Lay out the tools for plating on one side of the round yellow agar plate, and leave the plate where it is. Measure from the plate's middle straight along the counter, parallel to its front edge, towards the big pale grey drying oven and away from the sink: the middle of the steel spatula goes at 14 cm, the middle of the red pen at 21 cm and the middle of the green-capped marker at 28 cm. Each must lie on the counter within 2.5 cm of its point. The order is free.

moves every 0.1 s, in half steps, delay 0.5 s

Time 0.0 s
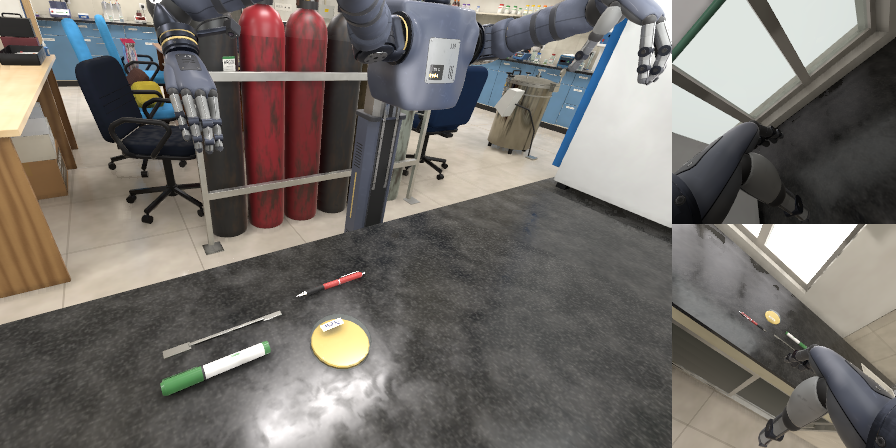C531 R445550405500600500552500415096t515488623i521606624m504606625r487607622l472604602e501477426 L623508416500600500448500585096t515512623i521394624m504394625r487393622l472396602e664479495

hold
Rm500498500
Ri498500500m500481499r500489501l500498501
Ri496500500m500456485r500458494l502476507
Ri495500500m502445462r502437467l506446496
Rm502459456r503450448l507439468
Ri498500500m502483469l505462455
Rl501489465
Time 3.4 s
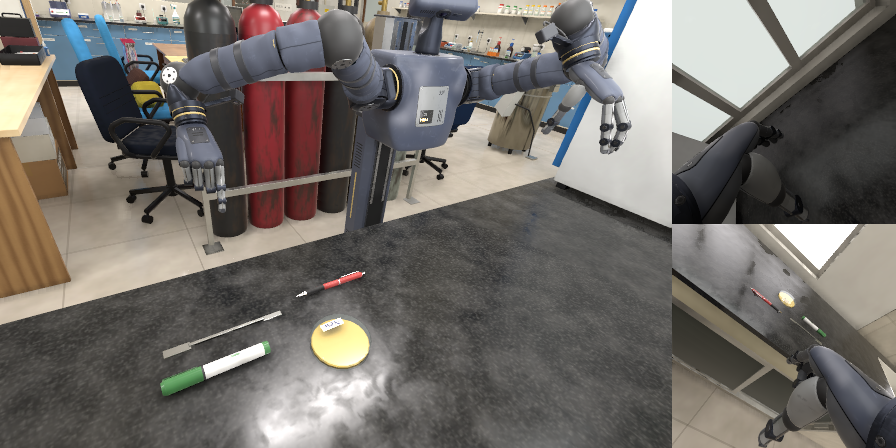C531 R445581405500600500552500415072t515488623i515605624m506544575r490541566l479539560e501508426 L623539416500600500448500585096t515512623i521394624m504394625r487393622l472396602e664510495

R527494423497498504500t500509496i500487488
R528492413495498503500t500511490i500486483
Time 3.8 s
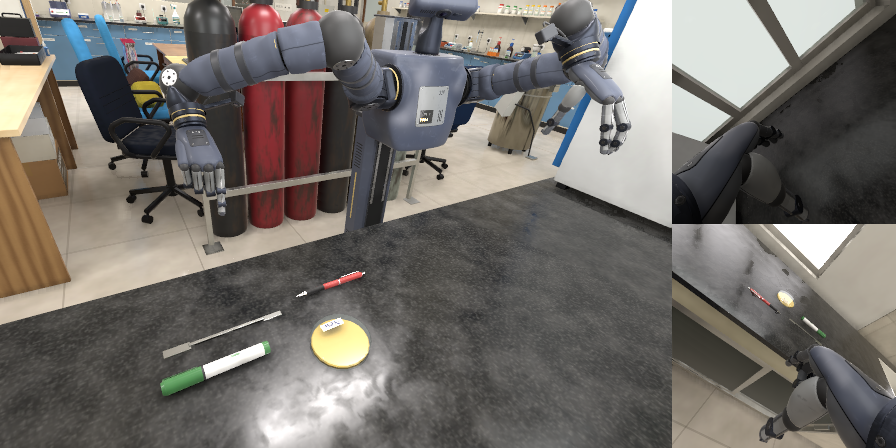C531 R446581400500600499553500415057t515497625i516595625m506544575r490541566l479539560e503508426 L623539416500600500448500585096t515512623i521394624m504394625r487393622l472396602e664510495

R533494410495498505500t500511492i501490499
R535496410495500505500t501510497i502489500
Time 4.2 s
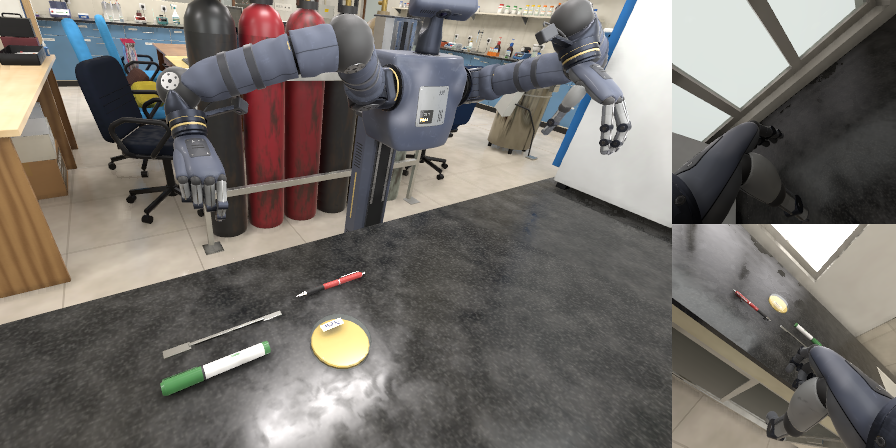C531 R451580385498600498554499416037t516509618i516579611m506544575r490541566l479539560e506509424 L623539416500600500448500585096t515512623i521394624m504394625r487393622l472396602e664510495

R534514414493500507500
R532524416492502509500t499498499i501493498m500500499r500500499l500500499
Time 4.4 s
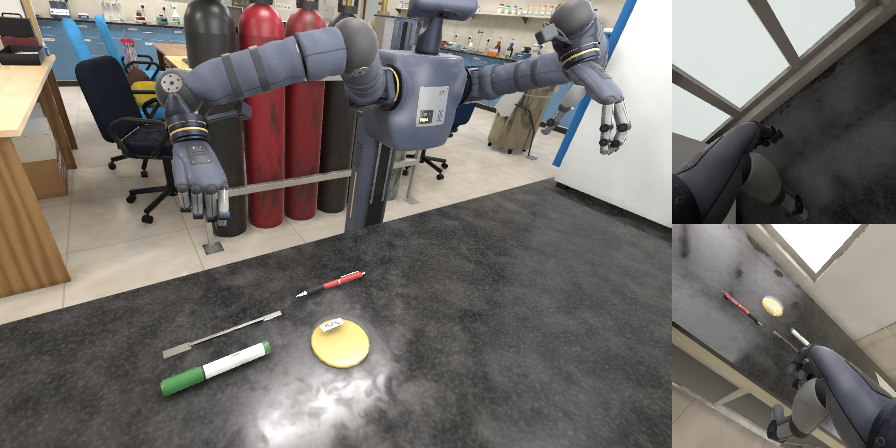C531 R454580375496600496555499416028t516516608i516573608m506544575r490541566l479539560e508510423 L623539416500600500448500585096t515512623i521394624m504394625r487393622l472396602e664510495

R530534424494502509500t499497500i500499500m501500500r500499500l500500499
R527540433494502509500t500501500i500499500m501500500
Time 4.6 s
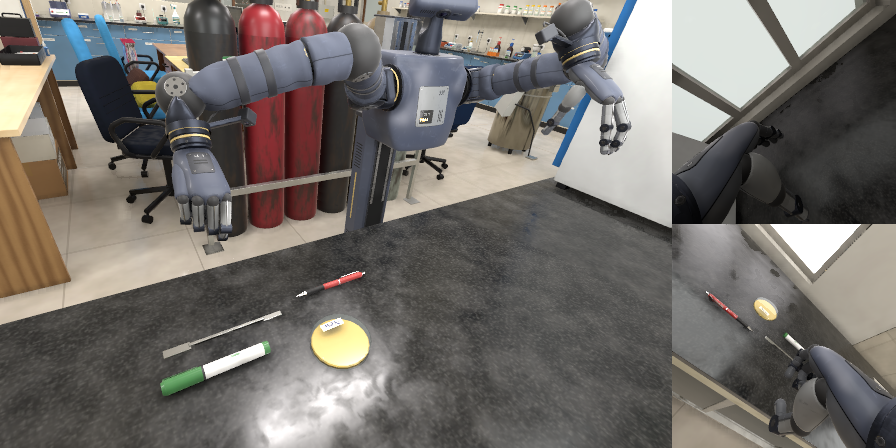C531 R459579363494600495555499416015t517524607i518566608m506544575r490541566l479539560e511513422 L623539416500600500448500585096t515512623i521394624m504394625r487393622l472396602e664510495

R520542449495502507500t501509497i501493497m500500498r500500498l500500499
R516538462497502508500t501502500i500501500m499500500r500501500l500500501 L500500500
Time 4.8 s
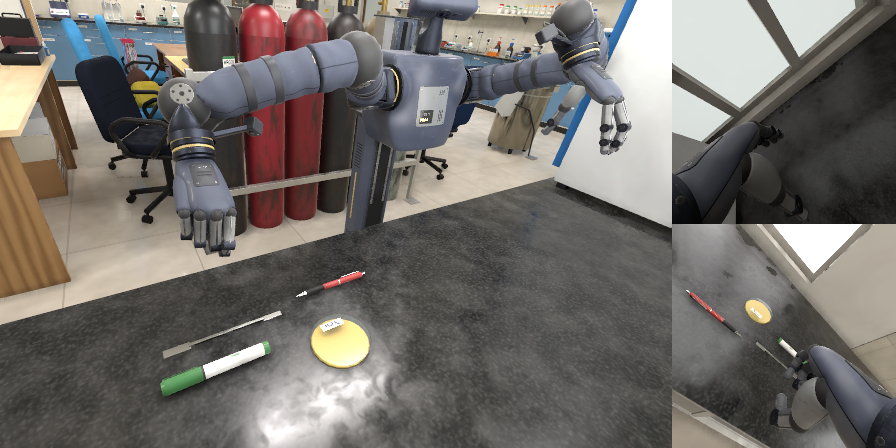C531 R462581354491599493555499416010t518529607i517564608m506544574r490541566l479539560e511517421 L623539416500600500448500585096t515512623i521394624m504394625r487393622l472396602e664510495

R510528477497502506500t500500501l500500501
R506516487r500500501
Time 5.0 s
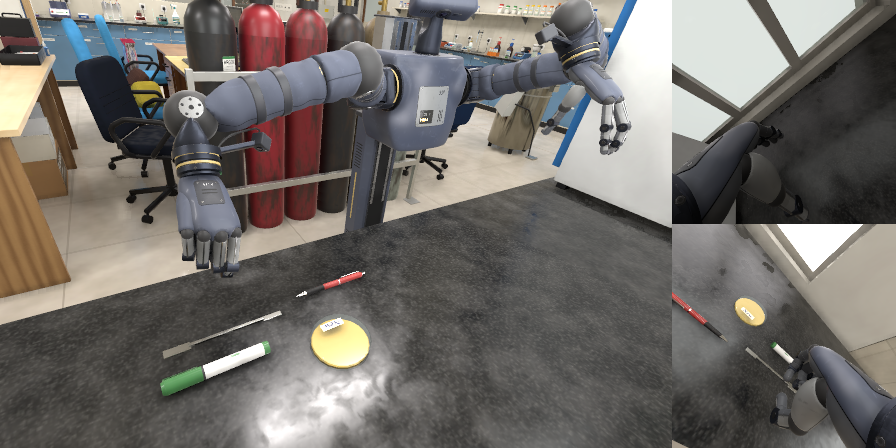C531 R465583347489599492554499416010t517528606i518562607m506544574r490540566l479539559e512519420 L623539416500600500448500585096t515512623i521394624m504394625r487393622l472396602e664510495

R503508494
hold
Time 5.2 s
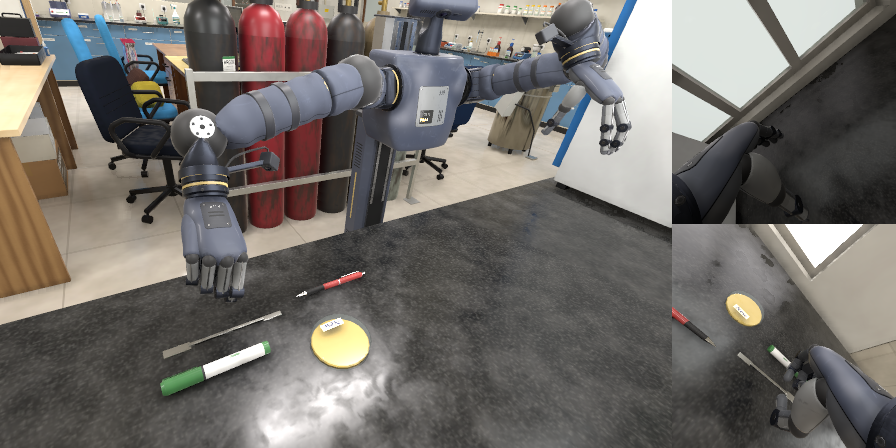C531 R467587340485598490554500416009t517528606i518562608m507543574r490540566l479539559e512524419 L623539416500600500448500585096t515512623i521394624m504394625r487393622l472396602e664510495

hold
hold
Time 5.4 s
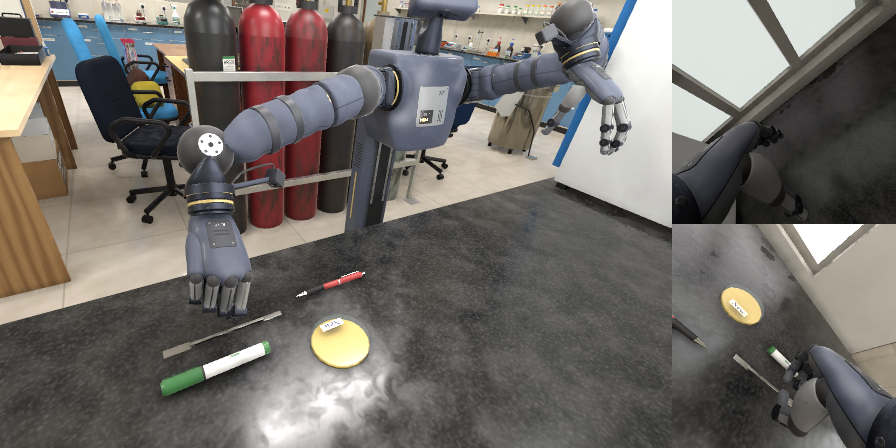C531 R469591337483598490553501415005t518532605i518560607m506543573r490540565l479539559e512528418 L623539416500600500448500585096t515512623i521394624m504394625r487393622l472396602e664510495

R500500500
R500504498
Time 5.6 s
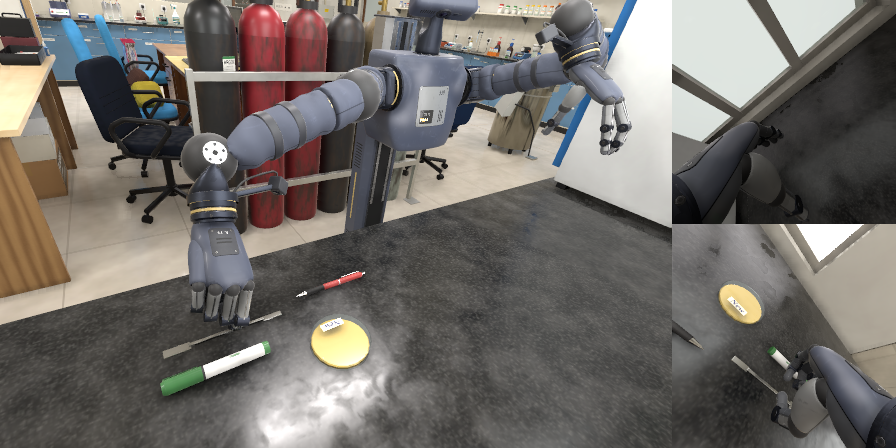C531 R469593336482598489553500415008t518530607i518563608m506543574r490540566l479539560e512530418 L623539416500600500448500585096t515512623i521394624m504394625r487393622l472396602e664510495

R502508498
R502510498
R502510498
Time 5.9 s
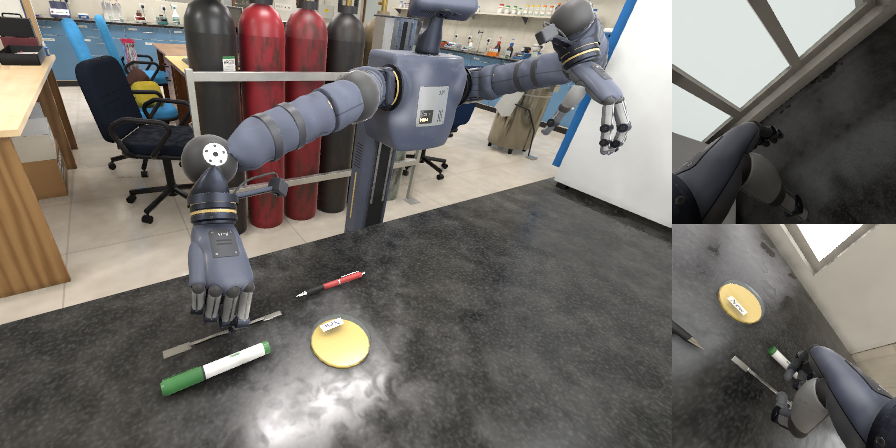C531 R469593335482598489553500415008t517530607i518563608m506543574r490540566l479539560e512530418 L623539416500600500448500585096t515512623i521394624m504394625r487393622l472396602e664510495

R500510500
R500510500
R500510500
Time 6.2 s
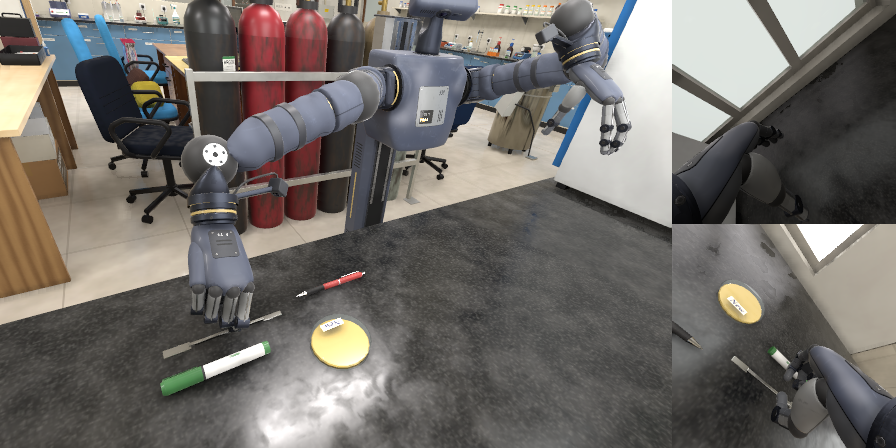C531 R469593335482598489553500415008t517530607i518563608m506543574r490540566l479539560e511531418 L623539416500600500448500585096t515512623i521394624m504394625r487393622l472396602e664510495

R500512500
R500512500
